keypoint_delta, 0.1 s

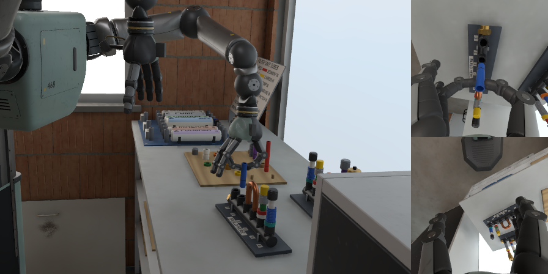R -140 212 1058, 0 100 0, 20 0 98, 126, tips 0 -75 145, 23 74 147, 0 74 147, -23 74 147. L 123 429 1227, -1 99 -15, 95 5 29, 10, tips 0 15 129, 23 -78 145, 0 -12 131, -23 -78 145. Base. Camera 573, 1 27 96, 100 -4 0

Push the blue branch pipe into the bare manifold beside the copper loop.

R500500500 L499505500491499497509500502t500480486i500500499m500530476r500500499 B500500500
